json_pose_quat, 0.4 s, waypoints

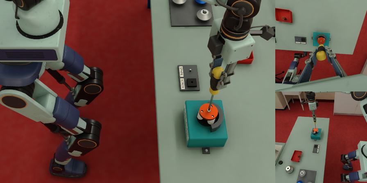R 557 -274 1057, -1 0 -100, 35 -94 0, 31. Base. Camera 337 -857 1891, 1 54 -84, 100 0 1
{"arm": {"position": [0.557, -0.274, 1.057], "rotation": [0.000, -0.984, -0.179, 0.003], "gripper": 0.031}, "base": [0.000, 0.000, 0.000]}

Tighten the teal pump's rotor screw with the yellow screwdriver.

{"arm": {"position": [0.557, -0.276, 1.057], "rotation": [0.002, -0.793, -0.610, 0.003], "gripper": 0.023}}
